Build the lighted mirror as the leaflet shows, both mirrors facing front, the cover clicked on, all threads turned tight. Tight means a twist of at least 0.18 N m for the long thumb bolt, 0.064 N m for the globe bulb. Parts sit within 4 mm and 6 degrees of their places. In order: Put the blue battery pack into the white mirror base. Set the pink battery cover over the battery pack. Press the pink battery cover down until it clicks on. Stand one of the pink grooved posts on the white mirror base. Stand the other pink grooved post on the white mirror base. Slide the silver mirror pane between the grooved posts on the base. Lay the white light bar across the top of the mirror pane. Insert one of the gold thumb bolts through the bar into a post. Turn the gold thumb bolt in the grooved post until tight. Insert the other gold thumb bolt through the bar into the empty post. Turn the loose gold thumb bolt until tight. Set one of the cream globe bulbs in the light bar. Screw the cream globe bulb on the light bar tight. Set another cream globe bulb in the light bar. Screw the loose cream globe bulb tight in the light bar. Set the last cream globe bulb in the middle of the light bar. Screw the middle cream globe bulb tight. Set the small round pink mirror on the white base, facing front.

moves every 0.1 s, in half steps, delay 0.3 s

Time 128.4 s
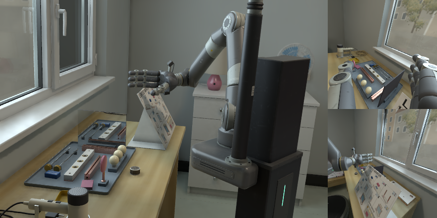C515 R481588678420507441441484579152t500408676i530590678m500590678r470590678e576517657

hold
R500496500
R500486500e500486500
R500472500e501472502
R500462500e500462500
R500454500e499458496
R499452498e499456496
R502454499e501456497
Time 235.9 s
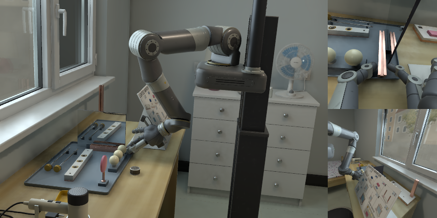C515 R469661671420557517515492598022t500476676i530624657m500522678r470625657e484538623

R500500500500502502500t500506498i500499501m500492497r500498501
Rt500517494i500495505m500477490r500495504
R500500498500500500500t500527488i500493506m500465481r500493506
Rt500528487i500493506m500462479r500492506
Rt500528486i500492506m500461478r500492506
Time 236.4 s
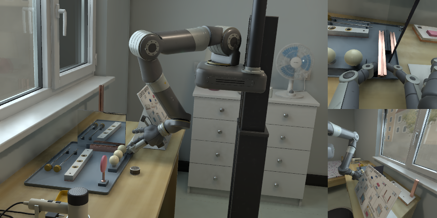C515 R469661671419556518516492598017t500478676i530623658m500518677r470622659e484539623

Rt500527487i500492506r500492506
Ri500492506r500492505
R500498500i500492505r500492505
R500488500i500492505r500492505
R500474498496502502500r500492505
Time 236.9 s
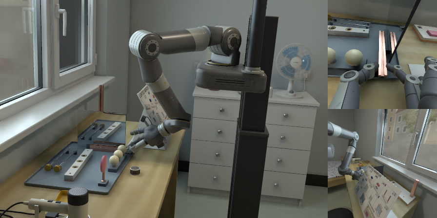C515 R469661670420557518516492598015t500480675i530612668m500518677r470611667e484538623

R500464494492506504500i500494503r500492505
R499460488488510503500r500492504
R497456484486512505500i500496502
R495454478482514507500i500495502
R495452470480518509500
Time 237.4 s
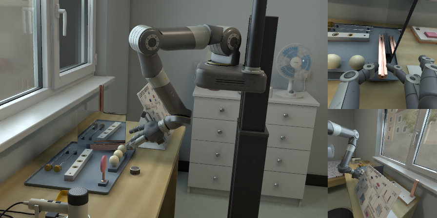C515 R469653669419556518520498598015t500480675i530601674m500518677r470599675e484531624

R496448462478520509500
R491442443480524505500i500497501r500498500
R487438429482528501500
R476432427482528497500e522380541
R461424438482526495500e521374567
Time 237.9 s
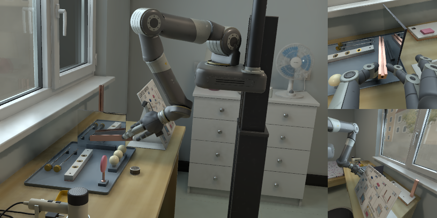C515 R467639659420555522538518591015t500480675i530596676m500518677r470595676e486511625

R448418461478524493500
R445414479472522493500
R442412497470518493500
R443414515468516492500
R446416531466514494500
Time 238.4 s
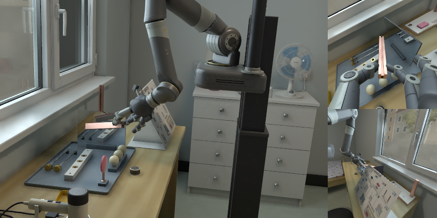C515 R457618645430565529560532573015t500480675i530594676m500518677r470594676e495477642

R452420544466512494500
R457426558466510492500
R459432568466510492500
R460440576464508490500
R462446580465506488500
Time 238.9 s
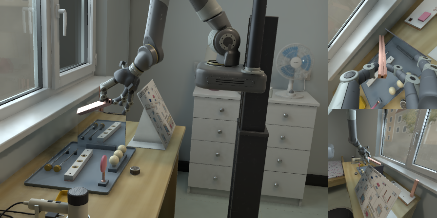C515 R443596654438577516571547552015t500480675i530594676m500518677r470594676e514452669

R464452586467506488500
R463458590469508486500
R463466594469508482500
R461472594469506482500
R461480594469506480500
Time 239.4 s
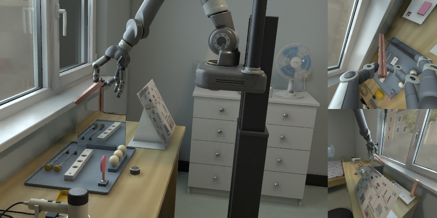C515 R433582675447585494580552529015t500480675i530594676m500518677r470594676e529445686

R463486594469506478500
R463492592471506477500
R463496590473506475500
R465498590475506475500
R466502588477506473500
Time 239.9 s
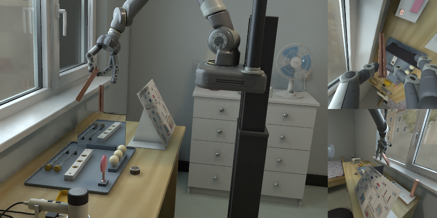C515 R423576701464589471591540510015t500480675i530594676m500518677r470594676e520451698

R466504584477506473500e437580565
R466506578479506475500e441588565
R470506573483506479500
R473506563485504481500
R475506553487502483500
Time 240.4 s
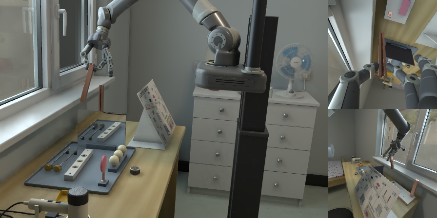C515 R414577725485587454599516498015t500480675i530594676m500518677r470594676e502472714

R478506547489502483500
R482506537491502488500
R487508527492502492500
R493504516496502496500
hold
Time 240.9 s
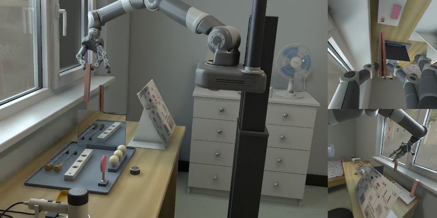C515 R409579739499583444600498495015t500480675i530594676m500518677r470594676e490499725

hold
hold
hold
R498504500e500512502
R500516500e500524502
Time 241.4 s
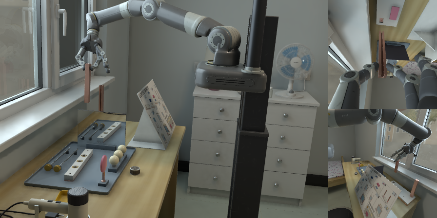C515 R408580741500582443600496494015t500480675i530594676m500518677r470594676e489505727

R500530500e500534500
R500540500e498542500
R500552498e498550502
R500558498e498552502
R500554500e498550502
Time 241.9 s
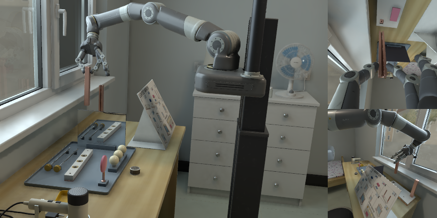C515 R408586741500582443600496494015t500480675i530594676m500518677r470594676e489512727

R500544500e500544500
R502540500e500542500
R502542500e500544500
R500544500e500546500
R500542500e500546500
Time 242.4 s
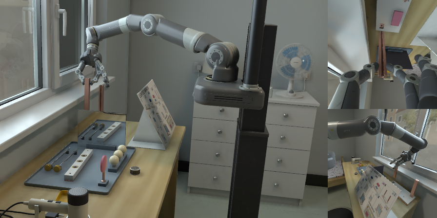C515 R408601741500582443600496494015t500480675i530594676m500518677r470594676e489526727

R500536500e500544500
R500528500e500538500
R500516500
hold
hold
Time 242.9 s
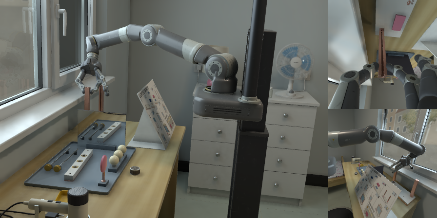C515 R408612741500582443600496494015t500480675i530594676m500518677r470594676e489538727

hold
hold
hold
hold
hold
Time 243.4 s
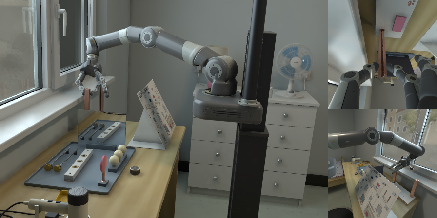C515 R408612741500582443600496494015t500480675i530594676m500518677r470594676e489538727

R500502500
R500506500500500498500
R500508500
R500510498500502498500
R500508498500502498500
R500508500
R500510500
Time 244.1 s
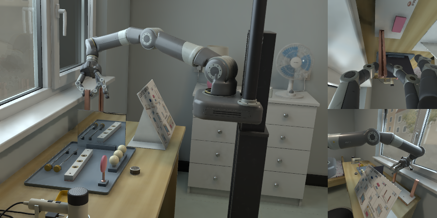C515 R408614741500582443600495493015t500480675i530594676m500518677r470594676e488539727

R500510500
R500510500
R500510500
R500510500
R500510500
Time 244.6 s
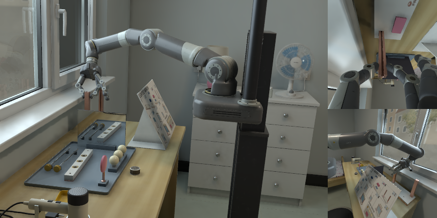C515 R408617741501582443600494493015t500480675i530594676m500518677r470594676e488541727

R500508500
hold
hold
Rt500515494m500476489
Rt500501500m500497500
R500500500t500499500m500501500
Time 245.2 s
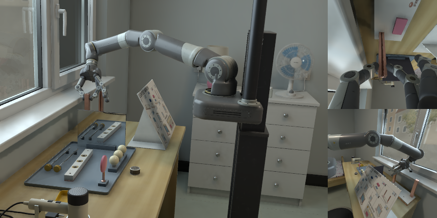C515 R407619741501582443600495493017t500479676i530594676m500519678r470594676e488542727

Rt500497500m500502500
Rt500497499m500503499
R502498500t500494500i500507497m500505500r500507497
R502486504t500494500i500516491m500506500r500515492
R500472510i500517491r500522488
R499462516i500516490r500517490
R501456518i500513491r500513491
R501458516i500512491r500509492
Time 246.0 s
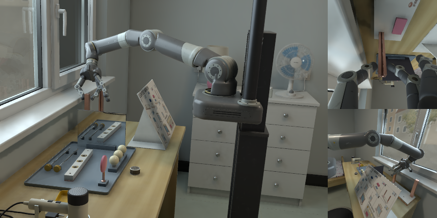C515 R408617742501582443600494493030t500473675i530604671m500526678r470604671e488542728

R499464514i500509493r500507494
R500480508r500505496
hold
hold
R500498498
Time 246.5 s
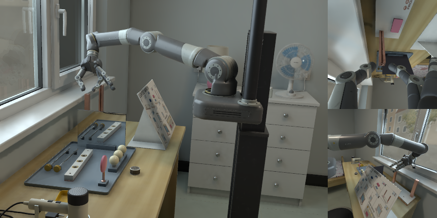C515 R407606746500582443600495493033t500471675i530624658m500527678r470623658e488545729

R500490500e500492500
R500474500e500476500
R500458500e500462500
R500450500e500456500
R500452500e500454500
R500458498e500456500
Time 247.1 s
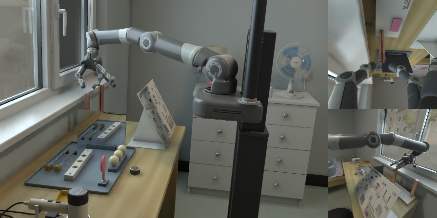C515 R407602746501582443600494493033t500471675i530625657m500527678r470625657e488540729

R500470498e500464500
Re500482502
hold
hold
hold
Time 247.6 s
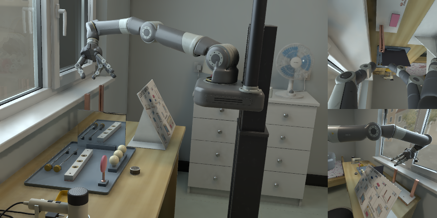C515 R407591746501582443600495493033t500471675i530625657m500527678r470625657e488531729

hold
R508498498504498504500t500503500m500497500
R514498495507496510500t500504500m500496500
R518494491509496512500
R521498489511496515500t500504500m500496500
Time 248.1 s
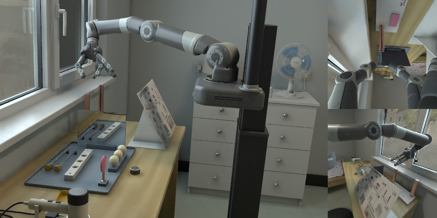C515 R408591746501582443600495493033t500471675i530625657m500527678r470625657e489526729

R523500489515494517500t500502500m500497499
R529496487517490521500t500500501m500500501
R531496484521488525500t500504499m500493498r500499501
R533498482525488525500t500514495i500496503m500479492r500495504
R533498480529486527500t500502500i500500499m500498500r500499500
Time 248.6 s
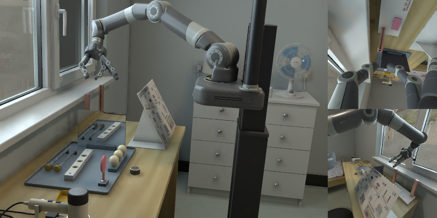C515 R413591744491587452600510499022t500476675i530625657m500522677r470625657e499500723

R535498476532482532500t500508498i500499501m500490497r500497502
R537500472538478532500t500494503i500503497m500511505r500503497
R538500470543476530500t500495502r500503498
R538500468545474530500
R538502466545472524500i500505496m500504501
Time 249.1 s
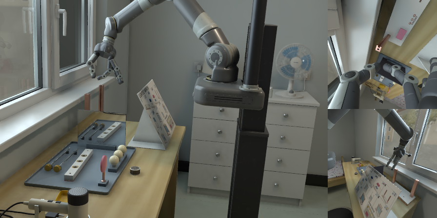C515 R421591738471592473592535520004t500483674i530624658m500511675r470622659e517476711

R538502464547470518500i500505496
R534502458547466512500
R534500454546462504500
R530498455540462496500e519482447
R526500455535464488500e511488446
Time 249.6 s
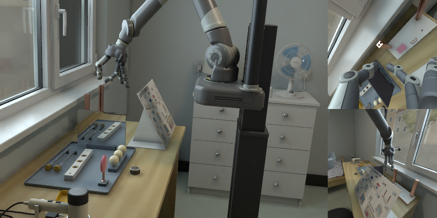C515 R431591729452588501571537560019t500478676i530624658m500520678r470625657e533463699

R524502451529462479500e505492448
R525500443525460473500e502494454
R525500437522458467500e498496460
R526504427518458465500
R518512415511468471500
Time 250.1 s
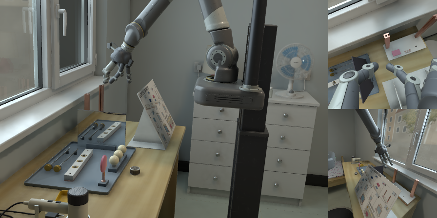C515 R439591716457589514543507590019t500478676i530625657m500520678r470625657e536459685

R509524404505484484500
R493536408500496494500
R476544425
R465548446
R464546464
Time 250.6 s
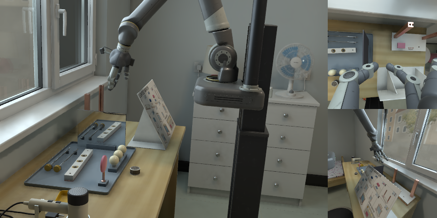C515 R444595693474595516516488598019t500478676i530625657m500520678r470625657e532460676

R471538479
R483532489
R492524496
hold
hold
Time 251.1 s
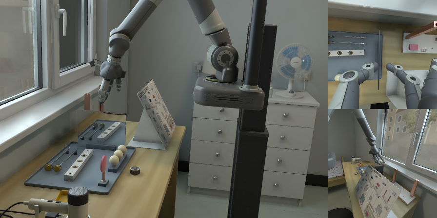C515 R436607681475596515516488598019t500478676i530625657m500520678r470625657e518467671

hold
hold
hold
hold
hold
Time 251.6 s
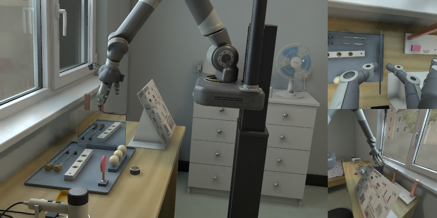C515 R435609681474595515516489598019t500478676i530625657m500520678r470625657e517468671

R500514500
R500530500
R498538500
R500540500
R500536500
R500532500
R500524500
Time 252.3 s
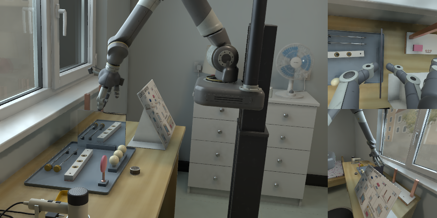C515 R435616681475596515516489598019t500478676i530625657m500520678r470625657e511471669

R500518500
hold
hold
hold
hold
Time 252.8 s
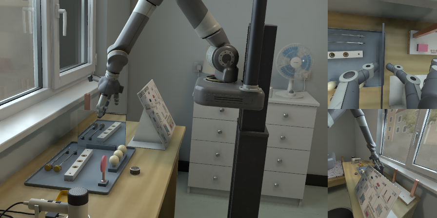C515 R435623681475596515516489598019t500478676i530625657m500520678r470625657e507474667

Rt500505500m500494500
hold
Rt500505500m500494500
Rt500505500m500494500
Rt500505500m500494500
Rt500505500m500494500
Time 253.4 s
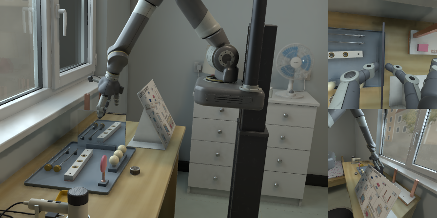C515 R435623681475595515516489598011t500481676i530625657m500516678r470625657e507474667

Rt500505500m500495500
Rt500505498i500499501m500491496r500499501
R500502500t500515492i500496504m500475486r500496504
Rt500525486i500492506m500461475r500493506
Rt500527485i500492507m500460473r500492507
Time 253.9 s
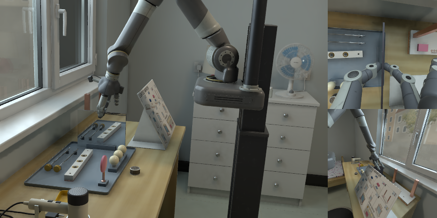C515 R435623681474595515516489598001t500486676i530625657m500510679r470625657e507474667

Rt500527485i500492506m500459473r500492506
Ri500492506r500492506
Ri500492506r500492506
Ri500492505r500492505
Ri500493505
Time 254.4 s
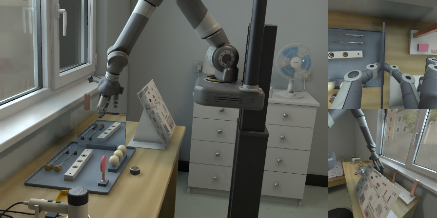C515 R435623681475596515516489598000t500488675i530614666m500509678r470614666e507474667

R502500500500500502500
Ri500496502r500495503
R502500500500498500500i500502499r500494503
hold
Ri500499500
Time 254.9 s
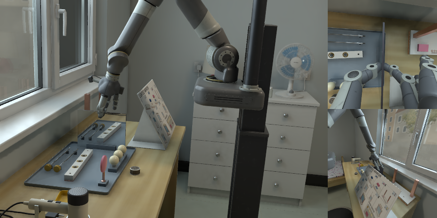C515 R435623681474595515516489598000t500488675i530605672m500509678r470605672e507474667

Ri500499500r500496502
hold
R500490500i500496502r500496501
R500472500
R500452502i500494503r500498500
R500436504
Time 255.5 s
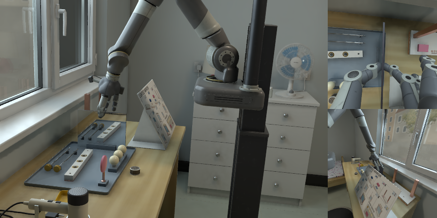C515 R435622681474595515516489598000t500488675i530604672m500509678r470596676e508474667

R497426512i500497501e546468532
R493418526i500497501
R490412538i500496501
R488408541
R486408543
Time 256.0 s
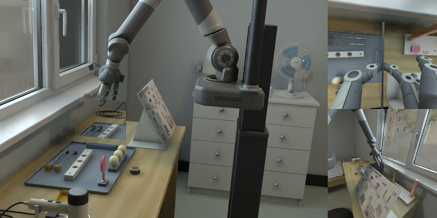C515 R435605684474595515516489598000t500488675i530597675m500509678r470594676e519466674

R486410547500496500500
R485414555500486500500
R485420563500472500500
R483432567500460500500
R481444569500456500500
